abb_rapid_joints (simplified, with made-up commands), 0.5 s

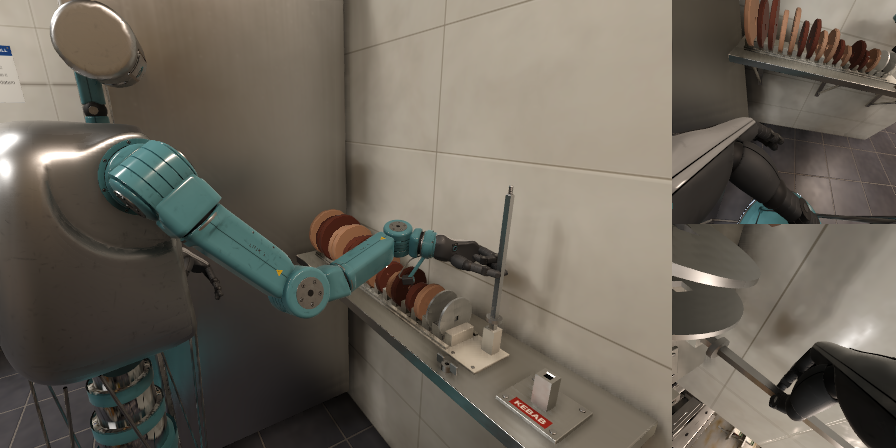R joints 40 19 -1 69 -63 -67 -12, 558 -589 192, -31 -95 -10, 95 -31 1, 0, tips 15 37 124, 16 56 125, 6 44 66. L joints -23 16 -20 144 25 -78 53, 226 51 57, -29 -70 -65, -90 -3 44, 96, tips 15 12 123, 21 -106 124, 4 -106 125. Torso joints 317. Base. Camera -135 -791 509, 70 65 -31, 68 -73 -2
T_ROB_R: MoveAbsJ [40.0,18.5,-0.9,68.5,-63.3,-66.6,-12.0], v10, fine, tool0;
T_ROB_R: g_MoveTo 0.0;
T_ROB_R: Set_thumb [15.5,36.8,123.9];
T_ROB_R: Set_index [16.1,56.0,125.2];
T_ROB_R: Set_middle [6.4,44.0,65.5];
T_ROB_L: MoveAbsJ [-22.9,15.6,-19.7,143.8,24.5,-78.2,53.3], v10, fine, tool0;
T_ROB_L: g_MoveTo 96.0;
T_ROB_L: Set_thumb [15.2,12.0,123.1];
T_ROB_L: Set_index [21.2,-105.6,124.2];
T_ROB_L: Set_middle [4.1,-106.2,125.3];
Set_torso [316.8];
Set_base [0.0,0.0,0.0];

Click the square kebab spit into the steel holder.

T_ROB_R: MoveAbsJ [42.1,19.1,0.4,74.7,-60.1,-68.7,-20.7], v100, fine, tool0;
T_ROB_R: Set_thumb [19.4,66.7,109.3];
T_ROB_R: Set_index [22.3,26.7,109.4];
T_ROB_R: Set_middle [6.5,45.1,62.3];
T_ROB_L: MoveAbsJ [-22.9,15.7,-19.7,143.8,24.6,-78.1,53.3], v10, fine, tool0;
